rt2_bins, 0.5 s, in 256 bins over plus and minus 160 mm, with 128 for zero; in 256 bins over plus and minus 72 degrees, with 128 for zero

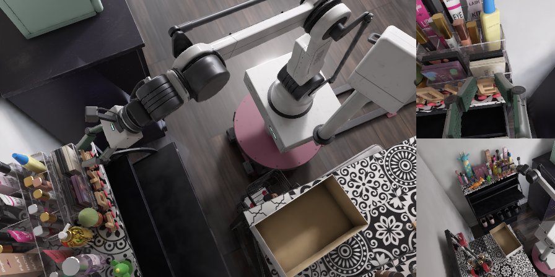R 774 119 1263, 82 0 -57, 0 -100 0, 32. Camera 606 435 2118, -12 -27 -96, -92 40 0

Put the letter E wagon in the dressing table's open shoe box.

0 128 128 135 128 128 128 198
